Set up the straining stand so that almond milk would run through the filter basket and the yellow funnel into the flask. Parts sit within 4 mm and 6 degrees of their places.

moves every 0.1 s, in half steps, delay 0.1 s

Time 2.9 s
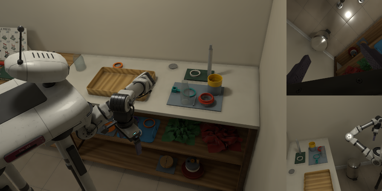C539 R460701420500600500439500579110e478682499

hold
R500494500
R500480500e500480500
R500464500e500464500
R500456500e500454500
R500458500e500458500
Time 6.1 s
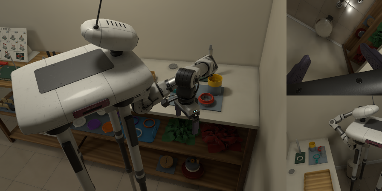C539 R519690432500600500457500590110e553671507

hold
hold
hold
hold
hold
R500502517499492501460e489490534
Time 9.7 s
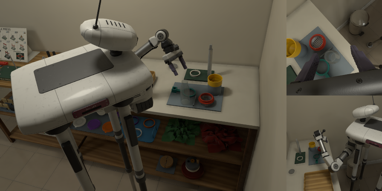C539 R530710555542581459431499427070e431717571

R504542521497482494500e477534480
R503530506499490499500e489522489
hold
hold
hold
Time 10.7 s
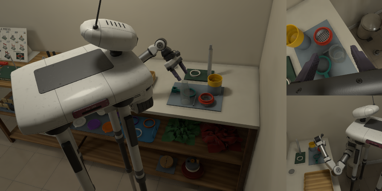C539 R534724555549579463440499420070e429726568

hold
hold
hold
R503518497
R507536496
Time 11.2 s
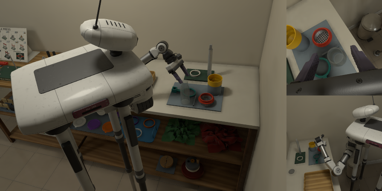C539 R535726554549579463440500420070e429727567

R507544496
R506536497
R503522497
hold
hold
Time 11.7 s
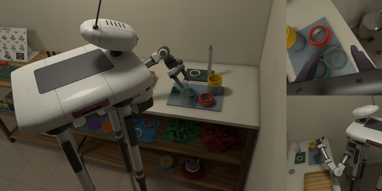C539 R536734553549579463440500420070e429732566

hold
R500500500500500500460
R500500500500500500460
R500500500500500500460
R500500500500500500460
R500500500500500500460
R500500500500500500490
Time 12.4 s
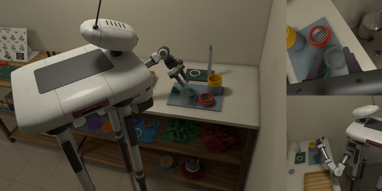C539 R536734553549579463440500420040e428732566

R500486500500500500490
R501464501500498500490
R507442518500492500500
R516424541501480499500
R525422561501470499500
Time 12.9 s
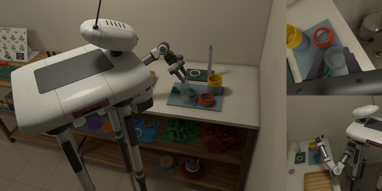C539 R538721559553579468448500414040e430724569

R529428573500462500500
R530442578500460500500
R530458580501460499500
R530480580501460499500
R529498579500460500500
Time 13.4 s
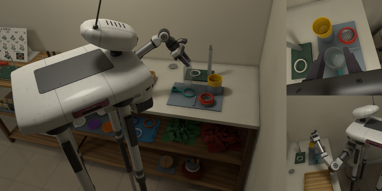C539 R546710577560579486478500403040e434711573

R529512579500460500500
R529518579500460500500
R526520579500460500500
R526522579500460500500
R526522579501460499500
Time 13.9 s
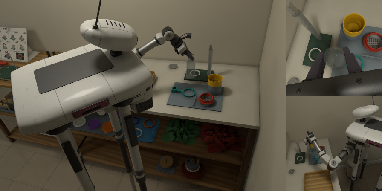C539 R554715600561579510517499401040e438707575

R526522579503460500500
R523522579501460501500
R525522578500460500500
R525522575500460500500
R523520571500464500500
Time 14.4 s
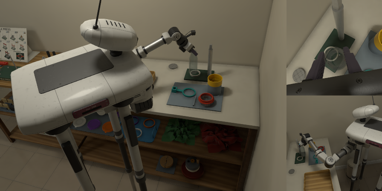C539 R561720618554579529547500412040e446703578

R517516559500470500500
R512512542500478500500
R507508524501486501500
R504504510
R500500503
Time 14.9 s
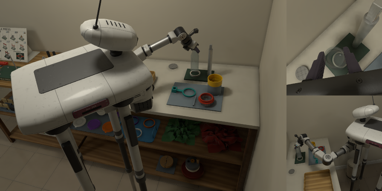C539 R564723628548579538562500421040e452701580

hold
hold
hold
R504516499499500499500
R507532499
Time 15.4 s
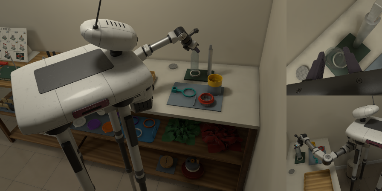C539 R564723628548579537562500421040e452702580

R504538499
R501532499
R499526499
R500522500
R500514500
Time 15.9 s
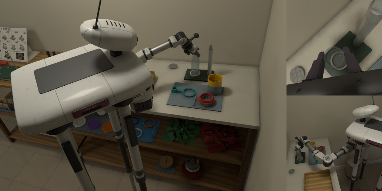C539 R565732628548579537562499421040e452707579

hold
hold
R499502499500500500518
hold
hold
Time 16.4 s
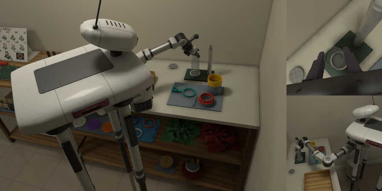C539 R565732628549579538562499421040e451707579

hold
hold
hold
R499488499
R494466494
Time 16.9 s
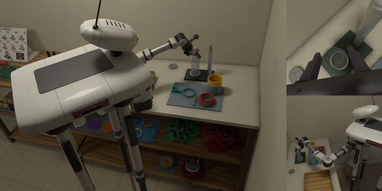C539 R564732628549579537562499421058e451707579

R486450489500494500500
R477448483499484501500
R472464478499472501500
R472494478499466501500
R472516478499462501500
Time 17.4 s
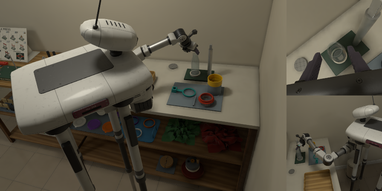C539 R558723623539580546577499436058e449700579

R472522478497462503500
R473520476497462503500
R473522476497460503500
R473522476497460500500
R472522475497460500500
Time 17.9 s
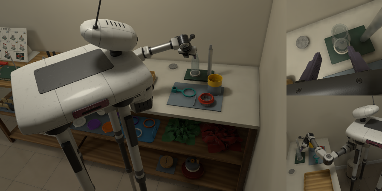C539 R551729617522581554593499463058e449698579

R472522475496462501500
R472522475496462501500
R472522475496462501500
R473522473497460500500e513482501
R473522473497460500500e513454498
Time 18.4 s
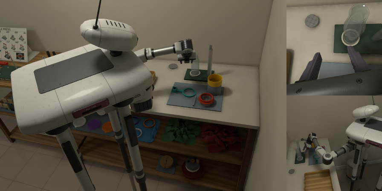C539 R544735611502583555600499497058e452697579

R471520472497462500500e510442496
R471520472497462500500e514440494
R471520472497462500500e517438491
R473520473496460499500e515452493
R473522471496460499500e514476497
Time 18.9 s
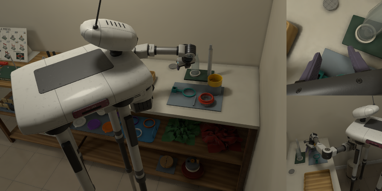C539 R536740604483584551595499532058e455682578

R473522471496462499500e516474496
R473522471496462499500e514480497
R473520471496460499500
R474522469496460499500e506506503
R476522471497462497500e508486497
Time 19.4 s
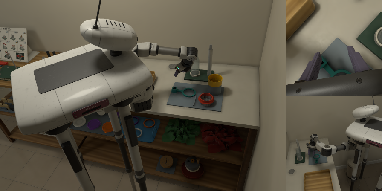C539 R529746596468586539577500563058e458680577

R476520471499462499500e507482496
R474520469499462499500
R474522469497462497500
R476528473497462497500e493506501
R479534473497464497500e501496499
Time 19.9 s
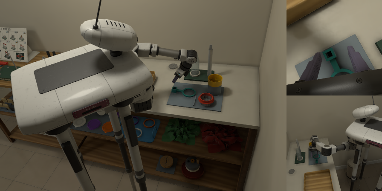C539 R522752588459588525551500586058e458679577

R486540480499468499500e506496500
R491546489499476499500
R496538496499486499500
R499520499
hold
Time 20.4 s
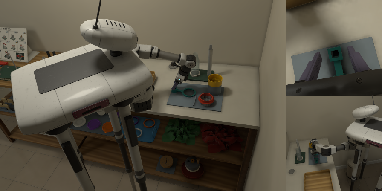C539 R520761585456588516535500594058e459681578

hold
R497514503
R493530504
R492534503
R494528503
